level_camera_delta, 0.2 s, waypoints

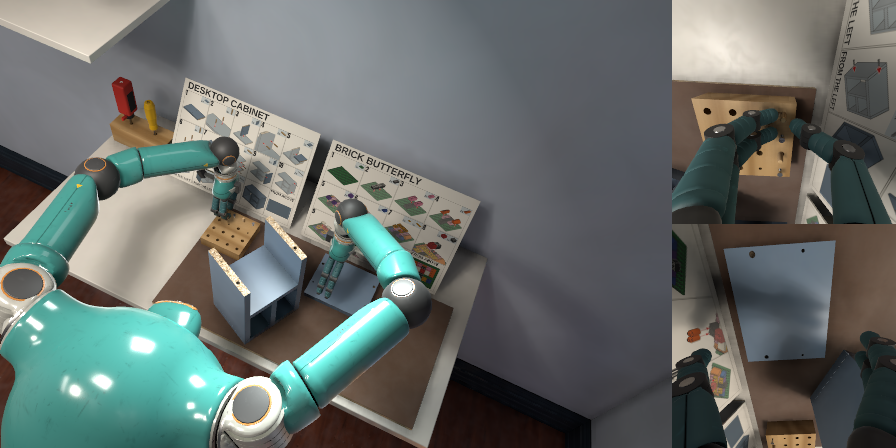R 165 1187 721, 0 100 0, -41 0 -91, 126, tips 0 -88 138, 12 86 139, -12 85 140. L -143 1221 907, 0 100 -1, 41 1 91, 12, tips 0 15 145, 12 -14 146, -12 -14 146. Base. Camera 1284, 11 80 58, 99 -13 0

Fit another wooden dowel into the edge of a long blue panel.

R500500500500502500500t500501500i500499500m500500500 L500503500500499500501t500500500i500500500m500500500 B500500500
